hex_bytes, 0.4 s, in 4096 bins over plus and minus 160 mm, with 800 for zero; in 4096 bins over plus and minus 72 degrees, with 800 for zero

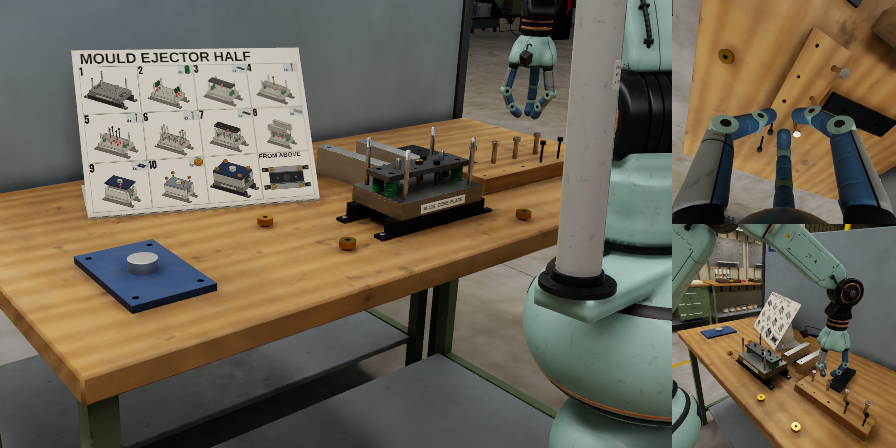R 397 323 1553, 1 100 -1, -61 1 80, 21, tips 0 -19 146, 16 10 146, -17 9 147. Base. Camera 1380, 1 35 94, 100 -4 0

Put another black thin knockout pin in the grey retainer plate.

4A18879068008058F6D94800800800800800800800800800800800800
